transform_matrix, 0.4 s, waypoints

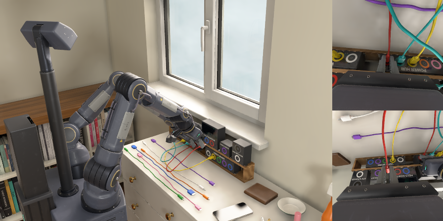R 567 -149 149, 54 0 -84, 0 100 0, 10. L 646 27 48, 54 1 -84, -1 100 0, 10. Base. Camera -311 -1281 927, 48 79 -39, 84 -54 -4
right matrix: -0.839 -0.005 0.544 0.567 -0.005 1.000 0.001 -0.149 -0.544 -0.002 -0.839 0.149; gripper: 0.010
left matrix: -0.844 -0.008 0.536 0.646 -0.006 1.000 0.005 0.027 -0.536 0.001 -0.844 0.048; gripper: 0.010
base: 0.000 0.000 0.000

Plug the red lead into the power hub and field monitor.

right matrix: -0.839 -0.005 0.544 0.568 -0.005 1.000 0.001 -0.149 -0.544 -0.002 -0.839 0.149; gripper: 0.000
left matrix: -0.836 -0.007 0.549 0.648 -0.006 1.000 0.003 0.028 -0.549 -0.001 -0.836 0.047; gripper: 0.000
